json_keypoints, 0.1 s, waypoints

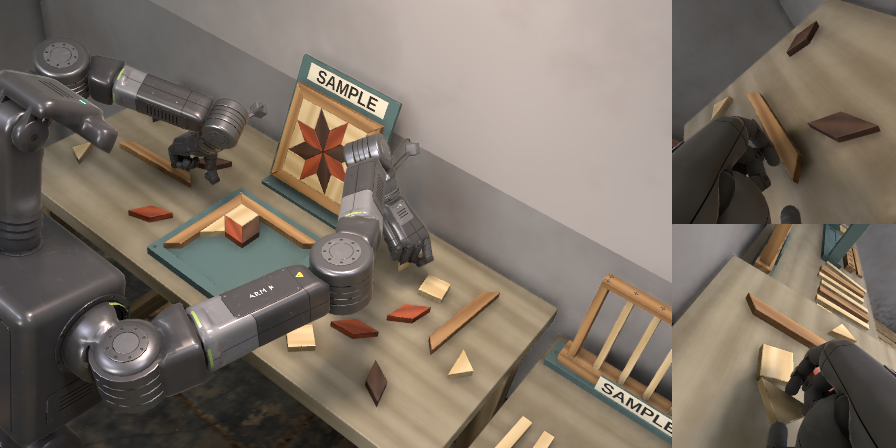R 658 -289 45, 10 -1 -100, -14 -99 0, 16, tips 18 25 107, 17 68 108, 6 44 63, -10 41 57, -22 40 52. L 548 159 49, 3 0 -100, -7 -100 0, 25, tips 16 -19 106, 16 -75 107, 6 -43 74, -10 -40 66, -21 -39 59. Base. Camera -311 -770 1074, 62 41 -67, 63 -77 10
{"right": {"points": [646.1, -287.7, 164.8, 660.4, -271.5, 45.4, 655.1, -307.3, 45.4], "thumb": [17.6, 24.7, 106.7], "index": [17.1, 68.3, 107.7], "middle": [6.1, 43.6, 63.3], "ring": [-9.7, 40.9, 57.2], "little": [-21.5, 40.2, 51.8]}, "left": {"points": [544.0, 158.5, 168.8, 546.3, 136.2, 48.8, 549.5, 181.0, 48.9], "thumb": [16.2, -19.0, 106.3], "index": [16.4, -74.6, 107.3], "middle": [6.4, -43.1, 73.7], "ring": [-10.0, -40.0, 65.9], "little": [-21.3, -38.6, 59.2]}, "base": [0.0, 0.0, 0.000]}

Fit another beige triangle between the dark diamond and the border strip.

{"right": {"points": [625.7, -272.8, 175.3, 637.9, -262.4, 55.9, 637.2, -284.1, 55.9], "thumb": [17.8, 31.7, 104.0], "index": [18.3, 60.7, 104.9], "middle": [6.1, 45.6, 62.5], "ring": [-9.8, 41.0, 57.3], "little": [-21.0, 39.8, 52.2]}, "left": {"points": [578.8, 227.4, 168.4, 582.4, 204.4, 48.5, 586.3, 249.2, 48.5], "thumb": [16.1, -18.6, 106.8], "index": [16.2, -74.0, 108.1], "middle": [6.4, -43.1, 73.8], "ring": [-10.1, -40.0, 64.9], "little": [-20.8, -38.4, 58.7]}, "base": [-0.1, -0.2, 0.000]}
